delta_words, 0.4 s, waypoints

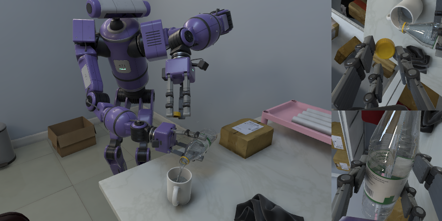R 123 436 674, 92 0 -40, 1 100 2, 56. L 45 289 640, -3 79 -61, 33 58 74, 29. Camera 569, 0 41 91, 100 0 0

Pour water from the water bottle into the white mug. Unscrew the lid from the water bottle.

R right 1 down 11 away 1 tipnear 5 tipleft 3 close 4 L right 0 close 8
